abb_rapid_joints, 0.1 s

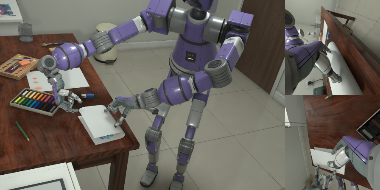R joints 80 42 -24 34 85 -96 51, 553 -356 93, -11 97 -23, 31 -19 -93, 17, tips 15 25 124, 15 69 126, 6 44 75, -10 40 66. L joints 110 1 -121 75 -18 9 43, 492 -217 44, 53 -46 -71, 65 76 -1, 68, tips 15 8 123, 15 -105 123, 6 -44 74, -10 -40 66. Torso joints 395. Camera 1600 241 941, -81 -24 -53, -36 92 13
T_ROB_R: MoveAbsJ [80.1,42.5,-24.1,33.5,85.3,-95.8,50.7], vmax, fine, tool0;
T_ROB_R: g_MoveTo 16.5;
T_ROB_R: Set_thumb [14.5,24.9,124.1];
T_ROB_R: Set_index [15.4,68.9,125.5];
T_ROB_R: Set_middle [5.7,44.0,74.8];
T_ROB_R: Set_ring [-10.0,40.0,66.4];
T_ROB_L: MoveAbsJ [110.3,1.5,-120.7,75.3,-18.1,9.5,42.6], vmax, fine, tool0;
T_ROB_L: g_MoveTo 68.0;
T_ROB_L: Set_thumb [15.2,8.5,122.5];
T_ROB_L: Set_index [15.0,-105.3,123.5];
T_ROB_L: Set_middle [5.9,-43.7,74.3];
T_ROB_L: Set_ring [-9.7,-39.7,66.4];
Set_torso [395.3];

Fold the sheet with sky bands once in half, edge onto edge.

T_ROB_R: MoveAbsJ [79.0,43.1,-24.6,39.1,84.1,-94.2,45.7], vmax, fine, tool0;
T_ROB_R: Set_thumb [14.7,24.6,124.1];
T_ROB_R: Set_index [15.3,69.0,125.5];
T_ROB_R: Set_middle [5.6,43.8,74.5];
T_ROB_R: Set_ring [-10.1,40.4,66.0];
T_ROB_L: MoveAbsJ [110.3,1.4,-120.7,75.3,-18.1,9.5,42.6], vmax, fine, tool0;
T_ROB_L: Set_thumb [15.7,8.2,122.6];
T_ROB_L: Set_index [15.5,-105.6,124.0];
T_ROB_L: Set_middle [5.9,-43.1,74.6];
T_ROB_L: Set_ring [-9.7,-39.7,66.3];
